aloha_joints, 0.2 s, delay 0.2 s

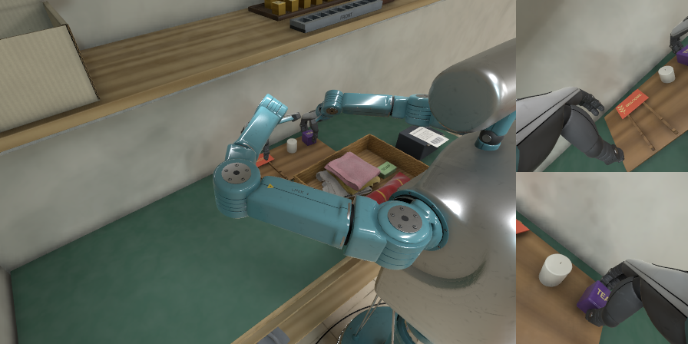R joints 84 12 -78 53 44 -63 52, 711 -112 40, 0 0 -100, 100 -9 0, 41, tips 15 18 124, 21 74 126, 4 74 125. L joints 106 41 -92 96 63 -72 60, 615 194 173, 0 0 -100, -100 -1 0, 77, tips 15 -1 125, 21 -93 126, 4 -93 125. Torso joints 251. Base. Camera -86 609 794, 65 -38 -66, -55 -84 -6
[1.857, 0.722, -1.600, 1.678, 1.107, -1.252, 1.053, 0.80, 0.015, -0.001, 0.125, 0.021, -0.093, 0.126, 0.004, -0.093, 0.125, 1.475, 0.203, -1.357, 0.918, 0.767, -1.094, 0.915, 0.43, 0.015, 0.018, 0.124, 0.021, 0.074, 0.126, 0.004, 0.074, 0.125, 0.251, 0.000, 0.000, 0.000]

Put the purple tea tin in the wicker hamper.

[1.857, 0.722, -1.600, 1.679, 1.106, -1.252, 1.054, 0.80, 0.015, -0.001, 0.125, 0.021, -0.092, 0.126, 0.004, -0.093, 0.125, 1.509, 0.227, -1.335, 0.971, 0.784, -1.154, 0.908, 0.28, 0.015, 0.025, 0.124, 0.021, 0.069, 0.125, 0.004, 0.071, 0.125, 0.251, 0.000, 0.000, 0.000]
